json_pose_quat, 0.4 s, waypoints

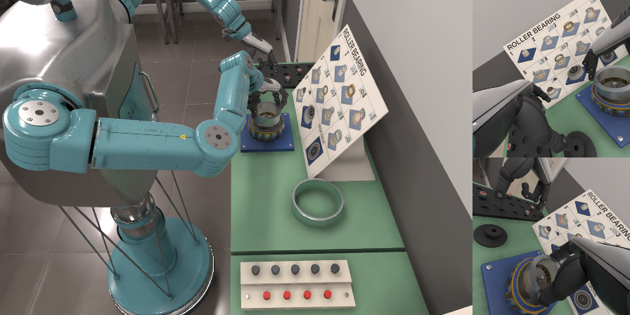R 458 170 956, 0 0 -100, 86 50 0, 79, tips 14 2 125, 21 96 127, 4 95 126. L 449 330 977, 0 -21 -98, -100 0 0, 57, tips 15 2 124, 15 -96 125, 6 -44 74. Base. Camera 388 -638 1637, -3 67 -75, 100 0 -4
{"right": {"position": [0.458, 0.170, 0.956], "rotation": [0.002, 0.499, 0.867, 0.000], "gripper": 0.079, "thumb": [0.014, 0.002, 0.125], "index": [0.021, 0.096, 0.127], "middle": [0.004, 0.095, 0.126]}, "left": {"position": [0.449, 0.330, 0.977], "rotation": [0.075, 0.704, -0.703, 0.074], "gripper": 0.057, "thumb": [0.015, 0.002, 0.124], "index": [0.015, -0.096, 0.125], "middle": [0.006, -0.044, 0.074]}, "base": [0.000, 0.000, 0.000]}

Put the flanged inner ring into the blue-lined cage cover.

{"right": {"position": [0.456, 0.169, 0.938], "rotation": [-0.006, 0.499, 0.867, 0.002], "gripper": 0.064, "thumb": [0.015, 0.037, 0.122], "index": [0.020, 0.076, 0.129], "middle": [0.005, 0.078, 0.125]}, "left": {"middle": [0.006, -0.044, 0.073]}}
